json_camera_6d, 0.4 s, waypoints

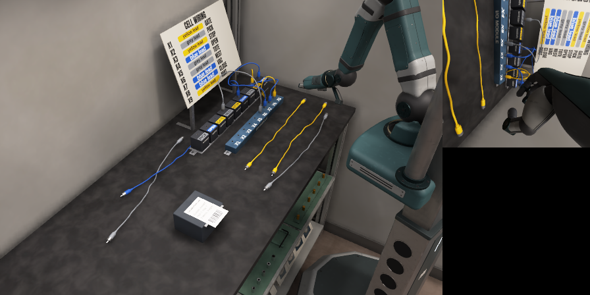R 377 -241 1679, 24 6 97, -96 -14 24, 17, tips 17 24 107, 17 69 108, 6 44 74. Base. Camera 1027, 0 -77 -63
{"arm": {"position": [0.377, -0.241, 1.679], "rotation": [-0.154, 0.988, -0.020, -0.959, -0.144, 0.242], "gripper": 0.017, "thumb": [0.017, 0.024, 0.107], "index": [0.017, 0.069, 0.108], "middle": [0.006, 0.044, 0.074]}, "base": [0.000, 0.000, 0.000]}

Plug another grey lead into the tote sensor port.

{"arm": {"position": [0.445, -0.181, 1.742], "rotation": [-0.281, 0.960, -0.002, -0.899, -0.263, 0.349], "gripper": 0.017, "thumb": [0.016, 0.024, 0.107], "index": [0.017, 0.070, 0.107], "middle": [0.006, 0.043, 0.074]}, "base": [0.000, 0.000, 0.000]}
